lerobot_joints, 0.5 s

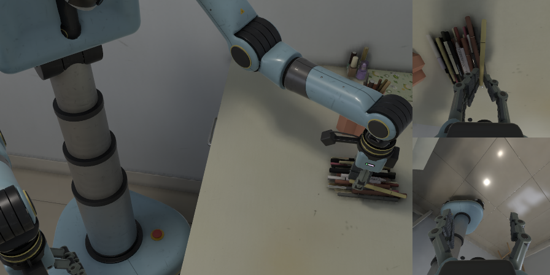R joints 9 0 107 0 -114 0, 402 -241 819, 0 0 -100, 0 -100 0, 104. L joints 40 16 53 4 -98 23, 544 424 803, -11 13 -99, 54 -82 -16, 9. Torso joints 480. Camera 859 -216 1550, -59 41 -70, 57 82 0
{"right_j1.pos": 8.7, "right_j2.pos": 0.0, "right_j3.pos": 106.9, "right_j4.pos": 0.0, "right_j5.pos": -114.2, "right_j6.pos": 0.0, "right_grip.pos": 100, "left_j1.pos": 39.9, "left_j2.pos": 16.1, "left_j3.pos": 53.4, "left_j4.pos": 4.4, "left_j5.pos": -97.6, "left_j6.pos": 23.2, "left_grip.pos": 8, "t1.pos": 480.3}

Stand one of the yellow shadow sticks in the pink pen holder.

{"right_j1.pos": 8.8, "right_j2.pos": 0.0, "right_j3.pos": 106.9, "right_j4.pos": 0.0, "right_j5.pos": -114.2, "right_j6.pos": 0.0, "right_grip.pos": 100, "left_j1.pos": 33.0, "left_j2.pos": 14.5, "left_j3.pos": 66.3, "left_j4.pos": -19.0, "left_j5.pos": -107.1, "left_j6.pos": -9.1, "left_grip.pos": 6, "t1.pos": 480.3}
